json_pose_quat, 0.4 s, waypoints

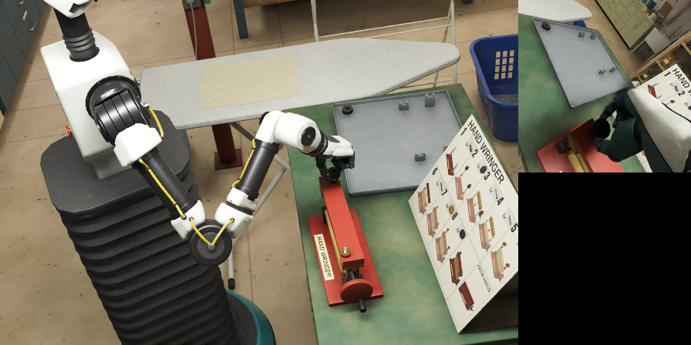R 443 -311 182, 0 0 -100, 98 22 0, 14, tips 11 27 124, 19 69 125, 6 45 74, -10 41 66, -21 40 60. Base. Camera -82 -1406 1291, 22 71 -66, 90 -40 -14
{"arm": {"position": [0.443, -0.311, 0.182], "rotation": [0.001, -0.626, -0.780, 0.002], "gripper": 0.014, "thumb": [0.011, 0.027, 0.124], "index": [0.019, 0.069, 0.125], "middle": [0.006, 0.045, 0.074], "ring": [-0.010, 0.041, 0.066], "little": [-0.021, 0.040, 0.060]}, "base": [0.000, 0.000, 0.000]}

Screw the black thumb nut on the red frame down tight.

{"arm": {"position": [0.443, -0.310, 0.183], "gripper": 0.021, "thumb": [0.017, 0.022, 0.124], "index": [0.014, 0.074, 0.125], "little": [-0.021, 0.040, 0.059]}}
